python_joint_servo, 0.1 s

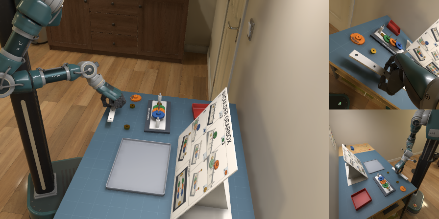R joints -40 13 -10 130 -20 -59 42, 274 -176 35, 0 0 -100, 94 -33 0, 8, tips 18 30 106, 19 63 108, 7 44 68, -10 40 60, -21 40 55. Torso joints 826. Base. Camera 85 -1275 801, 30 77 -57, 94 -32 7
arm.servo_j([-0.696, 0.231, -0.170, 2.266, -0.354, -1.027, 0.733])
arm.gripper.move(0.008)
arm.move_thumb(0.018, 0.030, 0.106)
arm.move_index(0.019, 0.063, 0.108)
arm.move_middle(0.007, 0.044, 0.068)
arm.move_ring(-0.010, 0.040, 0.060)
arm.move_little(-0.021, 0.040, 0.055)
torso.move(0.826)
base.move(0.000, 0.000, 0.000)

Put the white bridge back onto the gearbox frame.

arm.servo_j([-0.643, 0.264, -0.156, 2.387, -0.282, -1.189, 0.683])
arm.gripper.move(0.000)
arm.move_thumb(0.019, 0.042, 0.101)
arm.move_index(0.020, 0.051, 0.102)
arm.move_middle(0.007, 0.044, 0.065)
arm.move_ring(-0.010, 0.041, 0.057)
arm.move_little(-0.021, 0.041, 0.053)
